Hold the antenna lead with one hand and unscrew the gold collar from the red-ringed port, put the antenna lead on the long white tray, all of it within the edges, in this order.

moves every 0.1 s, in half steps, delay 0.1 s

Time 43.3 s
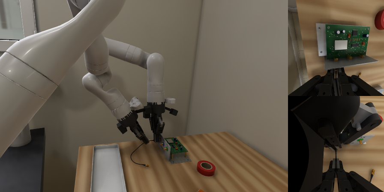C516 R511601416557581514524500403001e479481350 L523600419511593466525464410007e440499457

L498502499450502489500
L498504499450500489500
L497504498449500486500
L498502499460500488510
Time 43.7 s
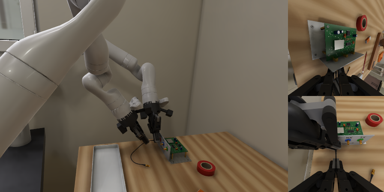C516 R511600416557581514524500403001e479481350 L523601419519571433519430431007e439506483

L498502499477500495509
L498502499501500503500
L497502498530502510500
L501496496549502513500
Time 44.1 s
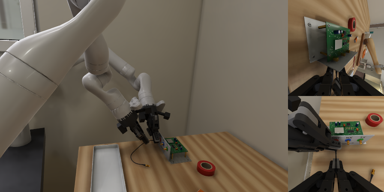C516 R511600416557581514524500403001e479481350 L522602419521564426518423439016e440507484

L502494497555500514500
L502498501555500514500
L503496499557500515500
L502496497558500516500
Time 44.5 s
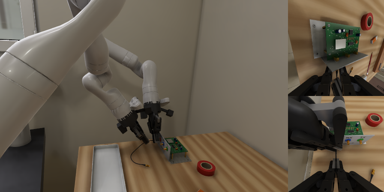C516 R511600416557581514524500403001e479481350 L522601419512589455524454415016e441499457

L502498497557500515500
L501502498552500512500
L501500498546500511484
L499500497531500508500
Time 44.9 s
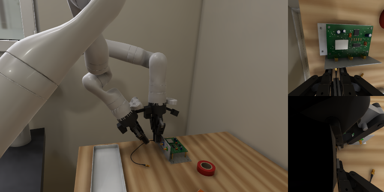C516 R511600416557581514524500403001e479481350 L523600419502600492527492404016e445508435

L498502499517500504500
L501502503
hold
hold
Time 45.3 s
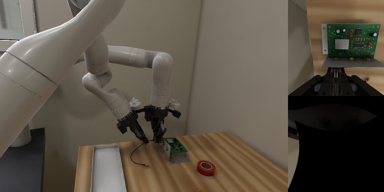C516 R511601416557581514524500403001e479481350 L522600418500600503527503404007e446512431

hold
hold
L502502501482500495500
L502502501463500490500
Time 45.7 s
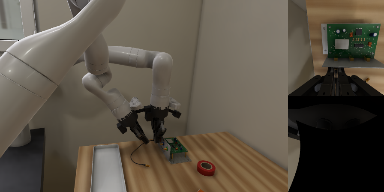C516 R511600415557581514524500403001e479481350 L522600418500600502527502404007e445509434

L501504503451500487500
L500504500447500487500
L500504500445500486500
L500504500448500485500
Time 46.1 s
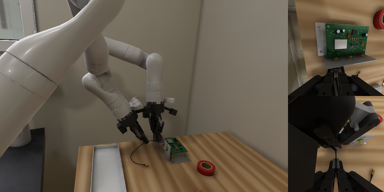C516 R511600415557581514524500403001e479481350 L522600419510593464525462411007e440499458

L500504500449500486500e496518609
L500504500451500487500e501538608
L500504500451500487510
L500502500463500490509
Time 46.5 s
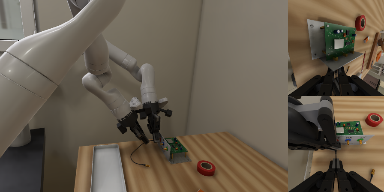C516 R511600416557581514524500403001e479481350 L522600419520570431518428433007e439506484

L501502498482500495500
L501502498508500503500
L499502497536500511500
L501496496551500514500
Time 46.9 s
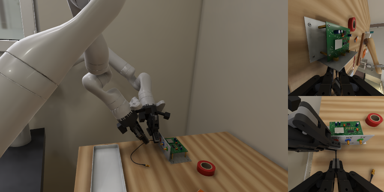C516 R511600416557581514524500403001e479481350 L522601419520565427518424437016e440505482

L501496498555500514500
L502498501555500514500
L501496496557500515500
L501496498558500516500
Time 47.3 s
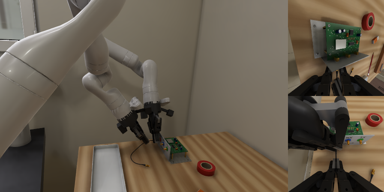C516 R511601416557581514524500403001e479481350 L522601419512590457524456414016e441499455

L501498498555500514500
L501502498551500514500
L499500497543500511484
L499500497529500507500
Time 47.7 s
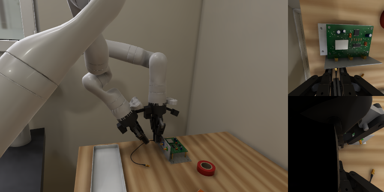C516 R511601416557581514524500403001e479481350 L523600418502600493527493404016e445509434

L499500502506500502500
L498504503479500496500
L499502504460500488500
L501498503448500485500
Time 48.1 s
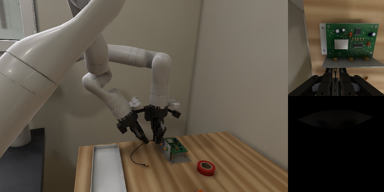C516 R511601416557581514524500403001e479481350 L522601418502600491527491404008e443504440

L501498503442500484500
L501498503443500485500
L501498503448500485500
L501498503449500486500
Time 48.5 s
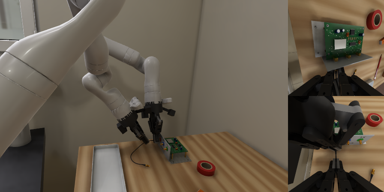C516 R511600415557581514524500403001e479481350 L522601418514586451523449417007e440500467

L501498503451500487500
L499498504455500488510
L499498504469498492509
L499498504489498498500
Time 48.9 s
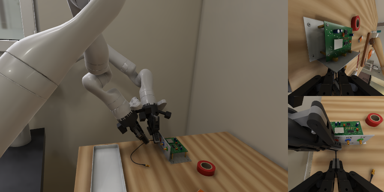C516 R511601416557581514524500403001e479481350 L522601419521562424516421440007e440510489

L501498503520500506500
L499498497542502513500
L500496493552502515500
L502500501555500514500
